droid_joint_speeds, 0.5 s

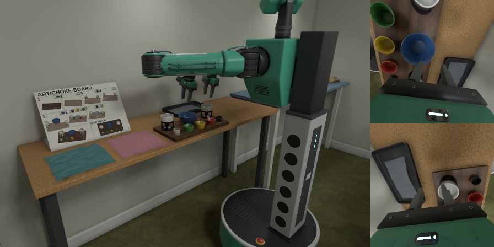R joints 81 12 -87 108 69 -96 6, 491 58 160, 22 -1 -98, -98 1 -22, 46. L joints 91 60 -98 129 73 -80 -18, 487 249 161, 22 0 -97, 97 1 22, 46. Torso joints 641. Base. Camera -587 1142 523, 72 -60 -35, -64 -77 -1

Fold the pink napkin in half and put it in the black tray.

[-0.05, -0.20, 0.08, -0.12, 0.33, -0.05, 0.09, 0.58, 0.08, 0.22, -0.04, 0.05, 0.40, -0.14, -0.23, 0.58, 0.001, 0.000, 0.000, 0.000]
